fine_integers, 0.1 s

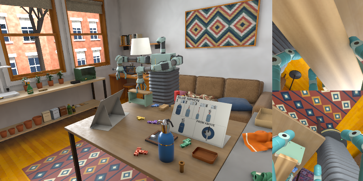R 420 -391 298, 2 1 -100, -100 5 -2, 100, tips 0 -58 147, 51 29 146, -51 29 146. L 465 -64 178, 0 0 -100, 100 -6 0, 82, tips 0 71 145, 25 -29 145, -26 -29 145. Base. Camera 2078 1041 705, -78 -57 -26, -57 82 -7
42003,-39070,29827,-21487,22629,-203,10049,0,-5796,14664,5057,2897,14642,-5064,2927,14644,46549,-6448,17790,22922,21478,-26,8236,0,7076,14511,2461,-2883,14488,-2584,-2904,14529,0,0,0

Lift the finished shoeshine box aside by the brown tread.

41933,-39120,29834,-21481,22624,-205,10057,0,-5852,14646,5020,2889,14644,-5074,2954,14673,49838,-2574,18142,23006,21279,109,6778,0,3295,14435,1261,-300,13777,-1377,-324,13826,-4,-1,1
